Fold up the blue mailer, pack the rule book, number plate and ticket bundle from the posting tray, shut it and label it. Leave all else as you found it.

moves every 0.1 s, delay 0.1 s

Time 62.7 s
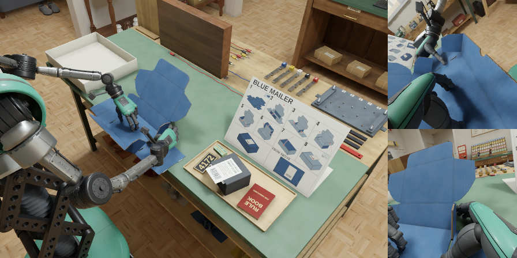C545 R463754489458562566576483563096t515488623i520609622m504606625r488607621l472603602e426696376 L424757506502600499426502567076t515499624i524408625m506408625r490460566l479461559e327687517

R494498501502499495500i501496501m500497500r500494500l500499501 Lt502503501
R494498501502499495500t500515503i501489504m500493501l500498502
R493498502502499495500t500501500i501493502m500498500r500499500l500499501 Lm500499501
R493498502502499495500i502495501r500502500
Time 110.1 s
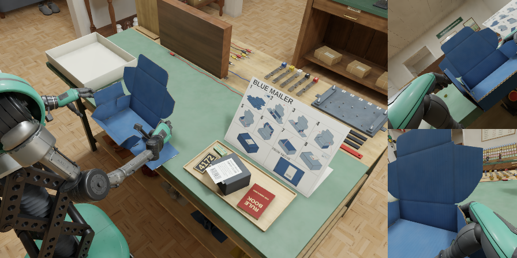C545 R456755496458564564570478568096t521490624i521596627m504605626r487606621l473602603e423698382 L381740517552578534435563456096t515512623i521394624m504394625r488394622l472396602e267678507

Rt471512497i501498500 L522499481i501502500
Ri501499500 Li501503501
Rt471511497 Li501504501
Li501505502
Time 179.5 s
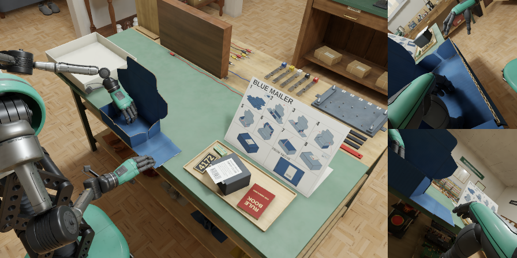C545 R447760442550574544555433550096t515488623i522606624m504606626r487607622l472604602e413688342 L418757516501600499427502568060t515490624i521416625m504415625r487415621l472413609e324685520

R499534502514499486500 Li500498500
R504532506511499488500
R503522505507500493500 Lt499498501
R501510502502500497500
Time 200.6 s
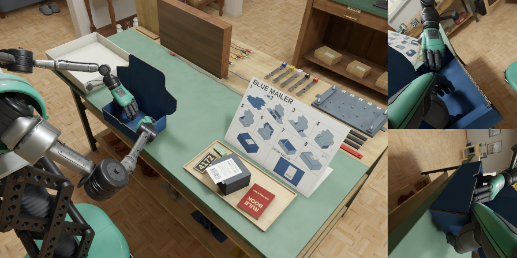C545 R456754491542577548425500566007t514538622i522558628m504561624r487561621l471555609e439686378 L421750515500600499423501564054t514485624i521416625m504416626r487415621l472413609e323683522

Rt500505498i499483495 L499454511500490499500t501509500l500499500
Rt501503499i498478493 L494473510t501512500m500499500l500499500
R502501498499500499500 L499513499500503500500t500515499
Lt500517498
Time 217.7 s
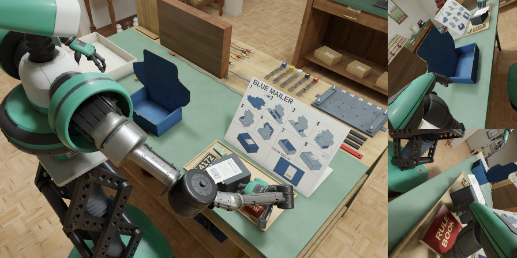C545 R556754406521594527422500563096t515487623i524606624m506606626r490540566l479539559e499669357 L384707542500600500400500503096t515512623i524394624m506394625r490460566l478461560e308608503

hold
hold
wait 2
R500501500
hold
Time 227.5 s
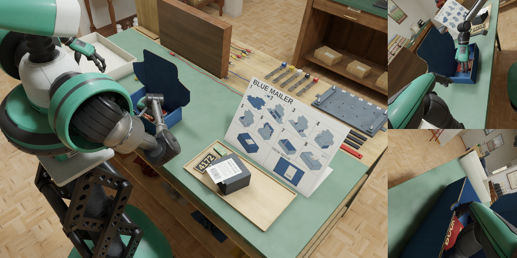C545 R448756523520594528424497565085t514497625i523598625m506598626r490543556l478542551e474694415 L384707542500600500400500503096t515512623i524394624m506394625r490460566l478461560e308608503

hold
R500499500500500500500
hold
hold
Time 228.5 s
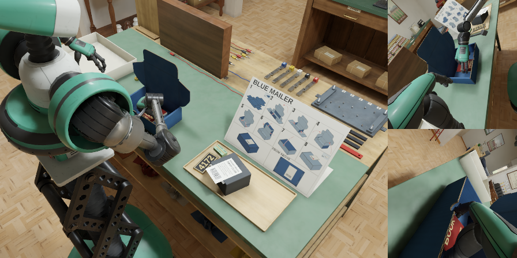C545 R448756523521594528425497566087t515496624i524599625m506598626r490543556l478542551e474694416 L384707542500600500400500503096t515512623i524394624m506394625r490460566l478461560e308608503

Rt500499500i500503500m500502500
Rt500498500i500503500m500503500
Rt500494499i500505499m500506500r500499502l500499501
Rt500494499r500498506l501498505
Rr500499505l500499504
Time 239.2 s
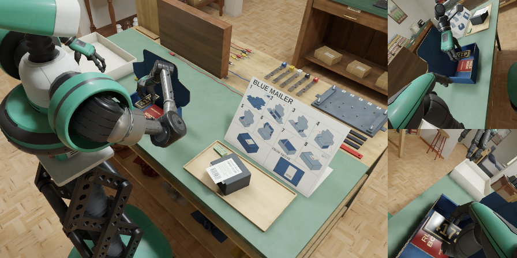C545 R448730522500600500424500565045t516516624i524576625m507576625r490542556l478542551e478685427 L384707542500600500400500503096t515512623i524394624m506394625r490460566l478461560e308608503

hold
R502516504
R505533508
R505541507e489500509
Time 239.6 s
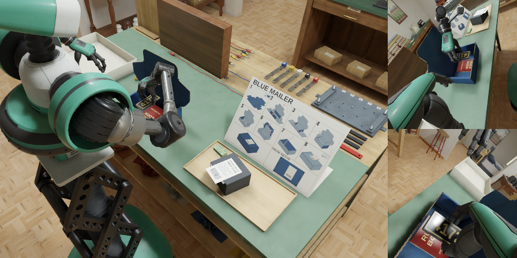C545 R449735523500600500424500565045t516516624i524576625m507576625r490542556l478542551e478685427 L384707542500600500400500503096t515512623i524394624m506394625r490460566l478461560e308608503

R504536505e495496509
R503529502e499494508
R502524501e499495506
R501516500e499497505
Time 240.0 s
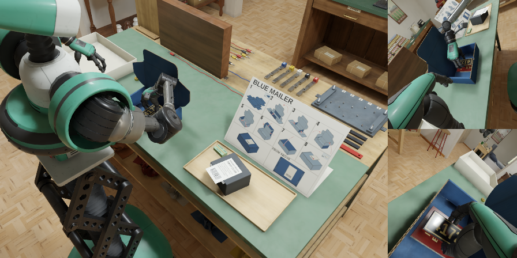C545 R450749525500600499424500565045t516516624i524576625m507576625r490542556l478542551e475684431 L384707542500600500400500503096t515512623i524394624m506394625r490460566l478461560e308608503

R501512500e499498503
hold
R500502499
Rt502521496i499492499m499490497r500501500
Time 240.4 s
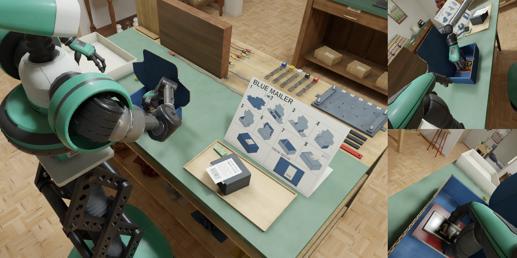C545 R450753525500600500424500565045t516516624i524576625m507575625r490542556l478542551e474683432 L384707542500600500400500503096t515512623i524394624m506394625r490460566l478461560e308608503

hold
R500499500500500500500
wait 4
R500499500
hold
hold
Rt501519497m500490497
R500500500t501509499i500496500m500495499
Rt500499500i500501500m500500501
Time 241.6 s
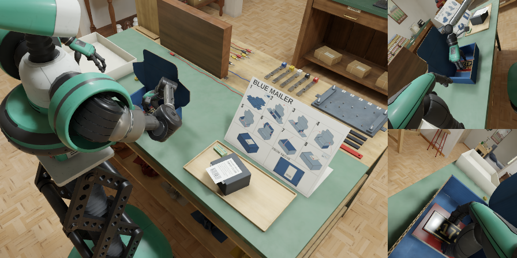C545 R450753525500600500424500565046t516515625i524576626m506576625r490543556l478542551e474683432 L384707542500600500400500503096t515512623i524394624m506394625r490460566l478461560e308608503

Rm500501500
Rt500499500i500502500m500502500
Rt500499500i500502500m500502500
Rt500497500i500503500m500503500
Rt500492500i500509500m500510500r500498503l500500502
Rt499494500m500511500r500498506l501498505
Ri500505500m500510500r500498506l501497506
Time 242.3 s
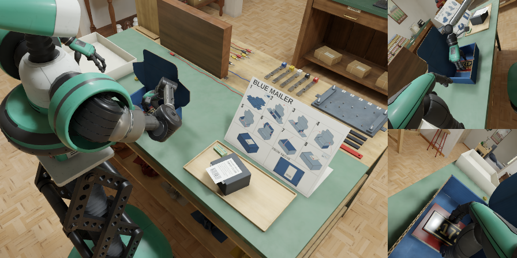C545 R450753525500600500424499565059t516509625i524584626m506583625r490541558l478542552e474683432 L384707542500600500400500503096t515512623i524394624m506394625r490460566l478461560e308608503

Rm500506500r500500503l500499503
Rr500500502l500500502
Rr500500502l500500502
Rt500501500
Rm500499500r500500502
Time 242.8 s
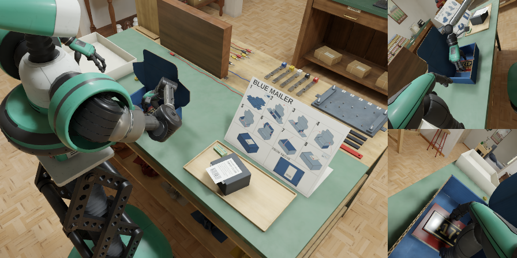C545 R450753525500600500424499565066t515507625i524586626m506590625r490540564l478540558e474683432 L384707542500600500400500503096t515512623i524394624m506394625r490460566l478461560e308608503

Rt500498500i500502500m500501500r500500502l501500501
R500487499t500497500i500503500e510494498
R499468498499501499500e522488495
R499454496m500499500l500499501e526485493
R500451493e524486494
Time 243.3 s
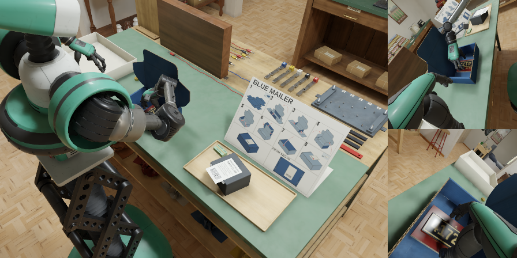C545 R450747525500600500424500565070t515505625i524589626m506591625r490540566l479540559e479681431 L384707542500600500400500503096t515512623i524394624m506394625r490460566l478461560e308608503

R512460487
R529476477
R545490468
R553496464499501501500e523503461
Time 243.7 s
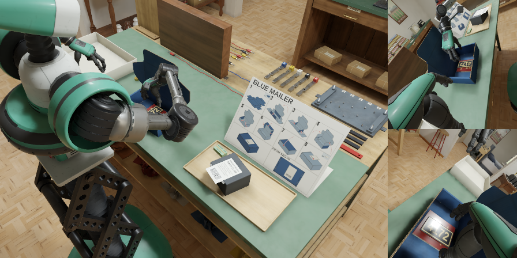C545 R455731520501600500425501566070t515504625i524589626m506590625r490540566l479539560e489676424 L384707542500600500400500503096t515512623i524394624m506394625r490460566l478461560e308608503

R555499462499502501500
R556500461499503501500
R556500461499504500500
R555500462499505500500
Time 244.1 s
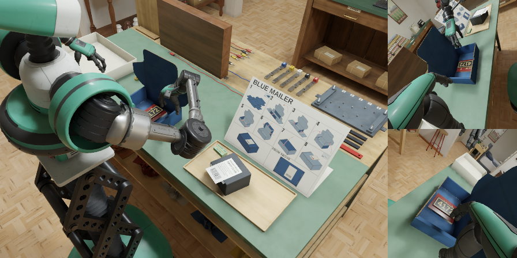C545 R477730504500600500426500568070t515504625i524589626m506590625r490540566l479539560e498677408 L384707542500600500400500503096t515512623i524394624m506394625r490460566l478461560e308608503

R554500462499506500500
R555500462499506500500
R555499462500506500500e509489468
R555499462500506500500e508488471
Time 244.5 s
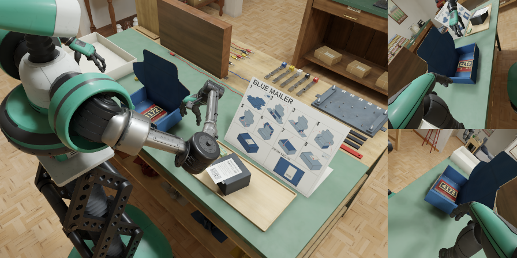C545 R500730489501600500432501573070t515504625i524589626m506590625r490540566l479539560e503675392 L384707542500600500400500503096t515512623i524394624m506394625r490460566l478461560e308608503

R554501463500506500500e506490476
R551504465499506501500e503493482
R540514473499505500500
R524529483499503500500
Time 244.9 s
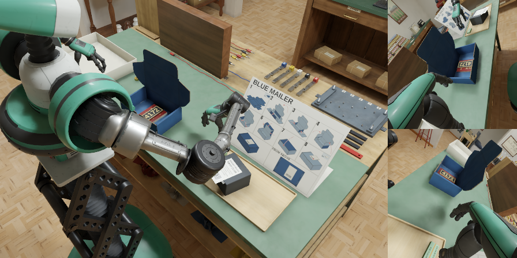C545 R522730473500600500438500579070t515504625i524589626m506590625r490540566l479539560e506671382 L384707542500600500400500503096t515512623i524394624m506394625r490460566l478461560e308608503

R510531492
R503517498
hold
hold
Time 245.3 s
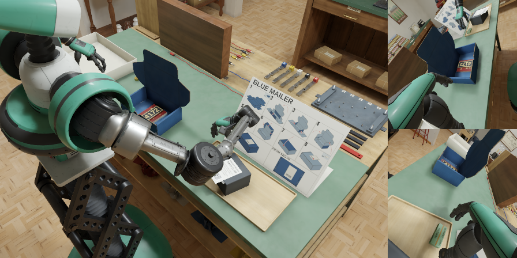C545 R528740468500600499441501580070t515504625i524589626m506590625r490540566l479539560e504673382 L384707542500600500400500503096t515512623i524394624m506394625r490460566l478461560e308608503

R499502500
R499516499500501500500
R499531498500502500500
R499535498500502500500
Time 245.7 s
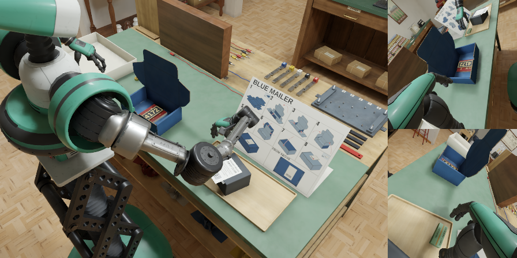C545 R528742468500600499441501581070t515504625i524589626m506590625r490540566l479539560e504674383 L384706542500600500400500503096t515512623i524394624m506394625r490460566l478461560e308608503

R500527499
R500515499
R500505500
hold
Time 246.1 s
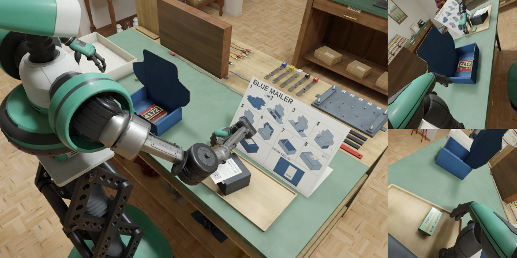C545 R528754468500600499442501582070t515504625i524589626m506590625r490540566l479539560e501678386 L384707542500600500400500503096t515512623i524394624m506394625r490460566l478461560e308608503

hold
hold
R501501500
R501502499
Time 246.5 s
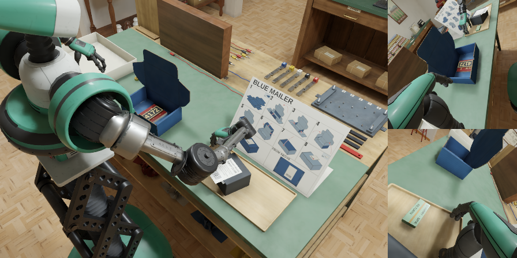C545 R528754468500600499443501582070t515504625i524589626m506590625r490540566l479539560e501678386 L384707542500600500400500503096t515512623i524394624m506394625r490460566l478461560e308608503

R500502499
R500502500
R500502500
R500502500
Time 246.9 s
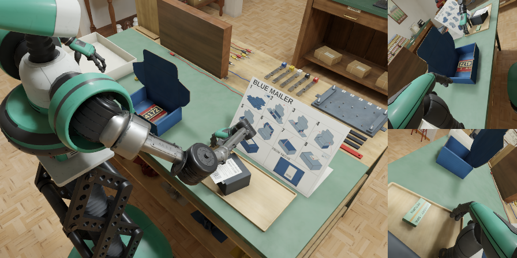C545 R528755468500600499443501582070t515504625i524589626m506590625r490540566l479539560e501678386 L384707542500600500400500503096t515512623i524394624m506394625r490460566l478461560e308608503

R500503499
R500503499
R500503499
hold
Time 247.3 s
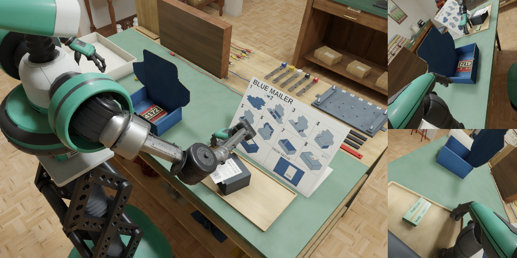C545 R528755468500600500443500582070t515504625i524589626m506590625r490540566l479539560e501679387 L384707542500600500400500503096t515512623i524394624m506394625r490460566l478461560e308608503

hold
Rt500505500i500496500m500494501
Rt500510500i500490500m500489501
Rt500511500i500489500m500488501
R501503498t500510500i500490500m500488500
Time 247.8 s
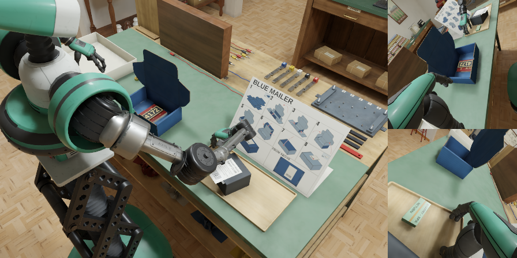C545 R528755468500600500442500582058t515511625i524582626m506585625r490540566l479539560e501679387 L384707542500600500400500503096t515512623i524394624m506394625r490460566l478461560e308608503

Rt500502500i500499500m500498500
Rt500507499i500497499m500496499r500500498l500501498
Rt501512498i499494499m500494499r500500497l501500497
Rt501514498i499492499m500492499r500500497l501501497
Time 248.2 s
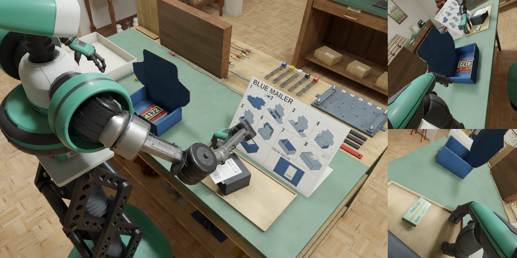C545 R528755468500600500443500582044t515519624i524577625m506579625r490540565l478539559e501679387 L384707542500600500400500503096t515512623i524394624m506394625r490460566l478461560e308608503

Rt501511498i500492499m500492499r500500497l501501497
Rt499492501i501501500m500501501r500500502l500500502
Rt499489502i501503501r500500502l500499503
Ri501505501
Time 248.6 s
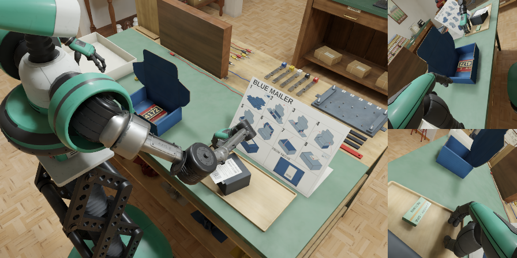C545 R529756468500600499443500582031t515525623i524571624m506572624r490540564l479540557e501679387 L384707542500600500400500503096t515512623i524394624m506394625r490460566l478461560e308608503

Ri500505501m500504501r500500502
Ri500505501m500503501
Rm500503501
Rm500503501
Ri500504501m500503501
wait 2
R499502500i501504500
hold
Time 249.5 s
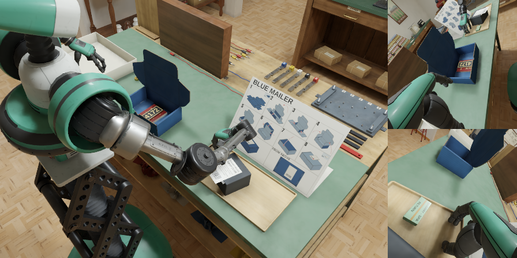C545 R529755467500600500443500582041t515519625i523574626m506575625r490540566l479539559e501678387 L384706541500600500400500503096t515512623i524394624m506394625r490460566l478461560e308608503

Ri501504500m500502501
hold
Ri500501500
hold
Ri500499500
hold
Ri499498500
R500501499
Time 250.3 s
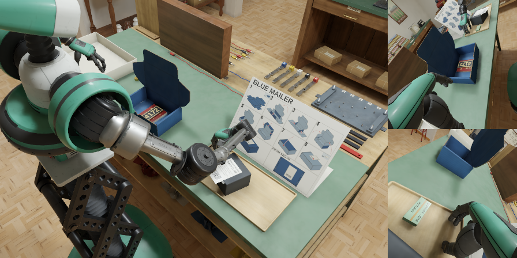C545 R529755468500600500443500582042t515519625i524577626m506574625r490540566l479539559e501678387 L384707542500600500400500503096t515512623i524394624m506394625r490460566l478461560e308608503

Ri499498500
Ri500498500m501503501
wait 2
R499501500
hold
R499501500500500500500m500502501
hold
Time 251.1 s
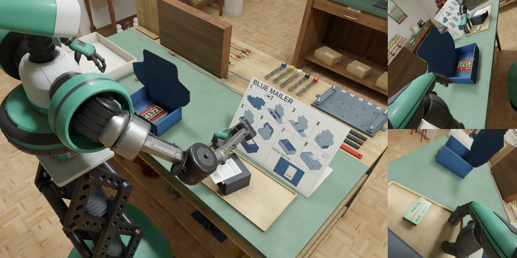C545 R529755468500600500443501582041t515519625i524575626m507575625r490540566l479539559e501678387 L384707542500600500400500503096t515512623i524394624m506394625r490460566l478461560e308608503

hold
R498488499500503500500t500498500i500503500m500505501
R496476498499507500500t500497500i500504500m500507500
R492474495499515499500t500497500m500503499
R486481493500523500500m500499499
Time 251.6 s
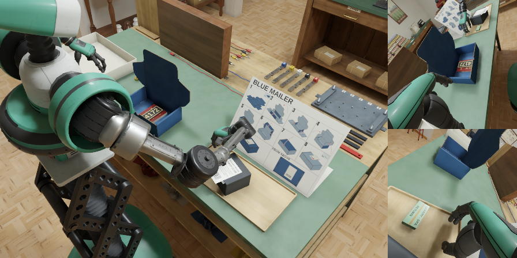C545 R528751467500600499446501584046t515517625i524577626m507579626r490540566l479539559e502677382 L384707542500600500400500503096t515512623i524394624m506394625r490460566l478461560e308608503

R484487492501529500500
R485491492501530500500
R487496492500530500500
R488499491500530500500
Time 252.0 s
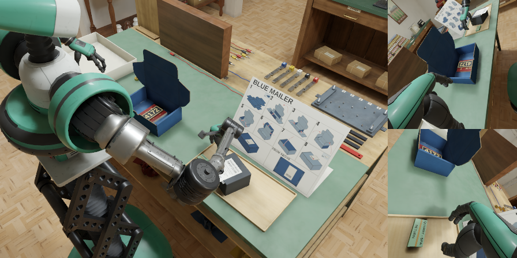C545 R522744464501600499480501598048t515516625i524578626m507579625r490540566l479539559e501673367 L384706541500600500400500503096t515512623i524394624m506394625r490460566l478461560e308608503

R489501491500530500500
R489501491500530500500
R490501492500530500500
R490500492500531499500
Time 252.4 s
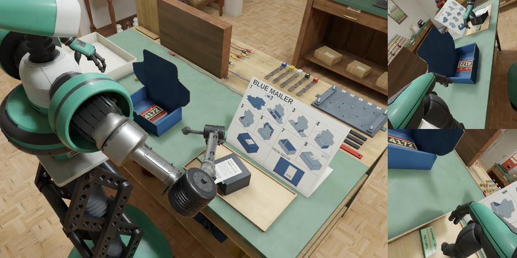C545 R517744461500600499522501598048t515516625i524578626m507579625r490540566l479539559e498672358 L384707542500600500400500503096t515512623i524394624m506394625r490460566l478461560e308608503

R491500492500531499500
R491501492500531499500
R491501492500530499500
R491501492500528500500
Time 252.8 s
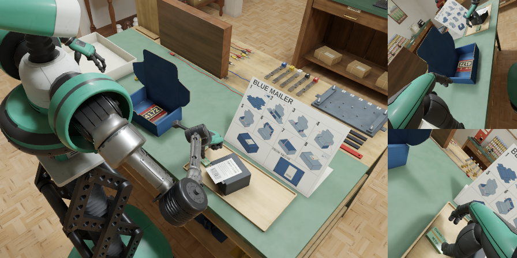C545 R513745457500600500561500580048t515516625i524578626m507579625r490540566l479539559e492677355 L384707542500600500400500503096t515512623i524394624m506394625r490460566l478461560e308608503

R494500495500519500500
hold
hold
R501501499
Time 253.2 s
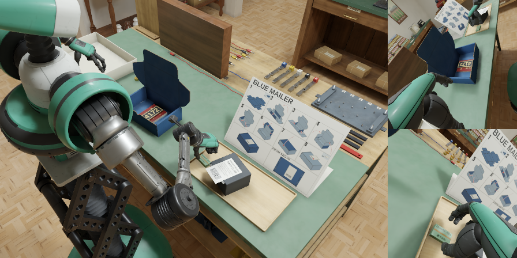C545 R511745455500600501580499560048t515516625i524578626m507579625r490540566l479539559e488682355 L384707542500600500400500503096t515512623i524394624m506394625r490460566l478461560e308608503

R500503499
R500511499
R500520500
R500526499
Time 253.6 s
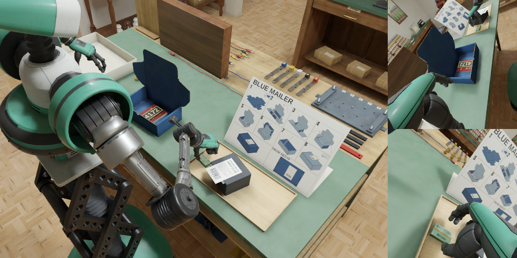C545 R511747455500600500580500560048t515516625i524578626m507579625r490540566l479539559e488683355 L384707542500600500400500503096t515512623i524394624m506394625r490460566l478461560e308608503

R500525499
R500516499
hold
hold
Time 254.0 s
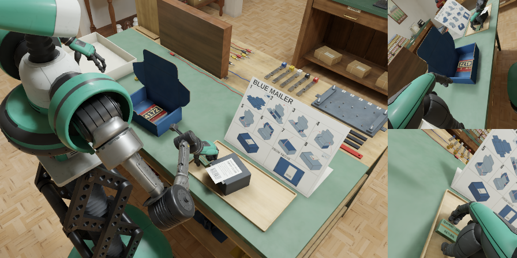C545 R511755455500600500580500560047t515516625i523577625m507578625r490540566l479539559e485686357 L384707542500600500400500503096t515512623i524394624m506394625r490460566l478461560e308608503

hold
Rt500503500i500497500m500497500
Rt500509500i500492500m500492500
Rt500512500i500488500m500488500
Rt500512500i500487500m500488500
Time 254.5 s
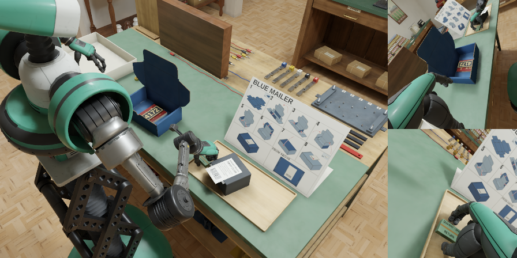C545 R511755455501600500580499560043t515518625i524576626m507575625r490540566l479539559e485686357 L384707542500600500400500503096t515512623i524394624m506394625r490460566l478461560e308608503

R500503499499500500500t500506500i500494500m500496500
Rt501508498i500497499m499498499r500500499
Rt501513496i499496498m499496498r500500497l500500498
Rt501517496i499494498m499494498l501500497
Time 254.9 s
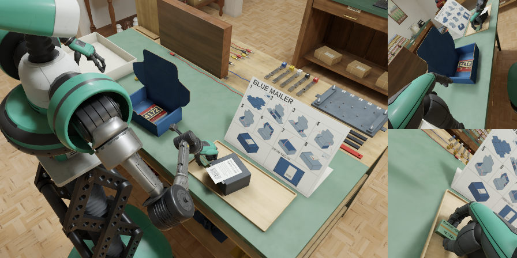C545 R511755455500600500580500561028t515524625i524567626m507567625r490540566l479539559e485686357 L384707542500600500400500503096t515512623i524394624m506394625r490460566l478461560e308608503

Rt501515497m500494498r500500497
Rt501514497i499493499r500500497l501501497
Rm500494498r500500497
Rr500500497l500500498
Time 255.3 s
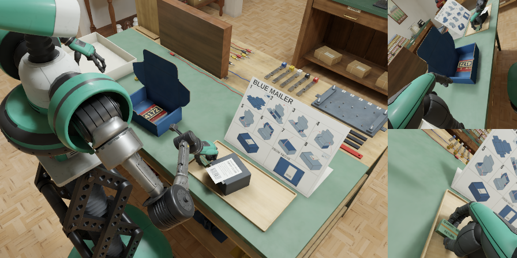C545 R511755455500600500580500561025t515526624i524567625m506566625r490540562l479539556e485686357 L384707542500600500400500503096t515512623i524394624m506394625r490460566l478461560e308608503

Rr500500497l500500498
hold
Rr500501498l500501498
R501501499
R501493499e505495499
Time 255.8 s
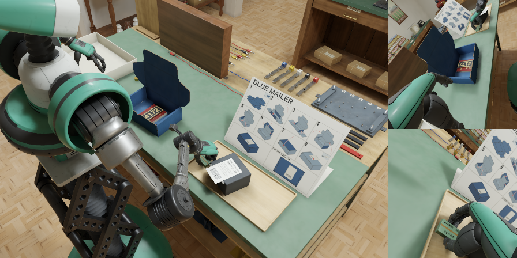C545 R511755455501600500580499561025t515526624i523566625m506566625r490540558l479540553e485686357 L384707542500600500400500503096t515512623i524394624m506394625r490460566l478461560e308608503

R501482499r500501499l500501499
R501470500
R500463501
R498456503i499493498r499501499l500501499
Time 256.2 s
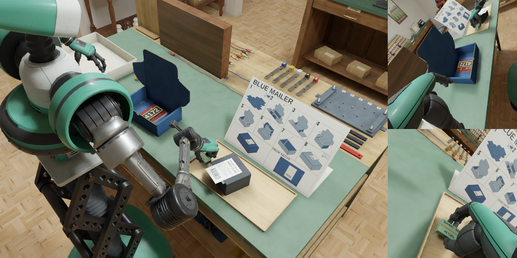C545 R511749454501600500580500560025t515526624i523566626m506566625r490541557l478541552e487683356 L384707542500600500400500503096t515512623i524394624m506394625r490460566l478461560e308608503

R493454507
R482466520500498500500
R470481533500497500500e499519532
R461492543499496500500e494527544
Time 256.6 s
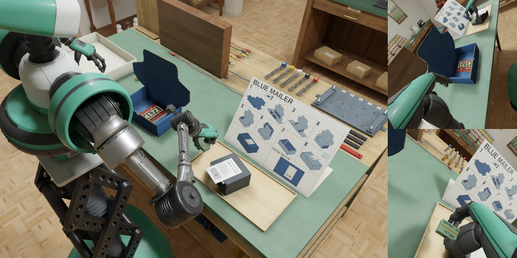C545 R508732458501600500579499561025t514526624i523566625m506566625r490542556l478542551e490681357 L384706542500600500400500503096t515512623i524394624m506394625r490460566l478461560e308608503

R457497547499496500500e490528550
R455499549500495500500e486525552
R455499548501496500500e484521552
R456498547501496500500e483516552
